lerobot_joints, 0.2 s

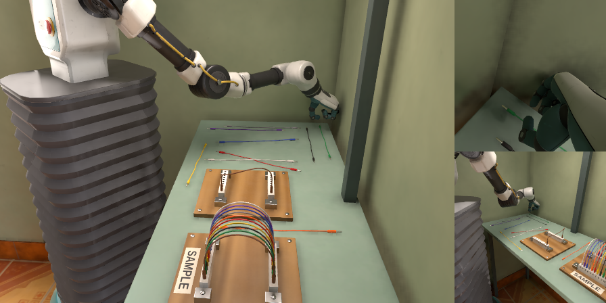R joints 38 13 54 -1 -54 39, 643 -388 26, 14 17 -98, 78 -63 1, 7, tips 18 31 106, 18 62 108, 6 43 74, -10 40 66, -21 39 60. Torso joints 366. Base. Camera -458 -1064 513, 62 65 -44, 72 -69 -1
{"j1.pos": 37.8, "j2.pos": 13.4, "j3.pos": 54.5, "j4.pos": -1.0, "j5.pos": -53.9, "j6.pos": 39.2, "grip.pos": 7, "thumb_x.pos": 17.5, "thumb_y.pos": 30.7, "thumb_z.pos": 106.1, "index_x.pos": 17.8, "index_y.pos": 62.5, "index_z.pos": 107.7, "middle_x.pos": 6.1, "middle_y.pos": 43.1, "middle_z.pos": 73.9, "ring_x.pos": -9.6, "ring_y.pos": 40.4, "ring_z.pos": 65.7, "little_x.pos": -21.4, "little_y.pos": 39.2, "little_z.pos": 59.9, "t1.pos": 365.6, "forward.pos": 0.0, "left.pos": 0.0, "turn_left.pos": 0.0}

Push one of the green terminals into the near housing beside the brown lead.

{"j1.pos": 38.0, "j2.pos": 13.4, "j3.pos": 54.2, "j4.pos": -0.9, "j5.pos": -54.0, "j6.pos": 39.1, "grip.pos": 8, "thumb_x.pos": 17.5, "thumb_y.pos": 30.6, "thumb_z.pos": 106.2, "index_x.pos": 17.8, "index_y.pos": 64.5, "index_z.pos": 107.7, "middle_x.pos": 5.7, "middle_y.pos": 43.5, "middle_z.pos": 73.7, "ring_x.pos": -9.6, "ring_y.pos": 40.4, "ring_z.pos": 65.1, "little_x.pos": -21.3, "little_y.pos": 38.5, "little_z.pos": 59.5, "t1.pos": 365.6, "forward.pos": -0.1, "left.pos": 0.0, "turn_left.pos": 0.0}
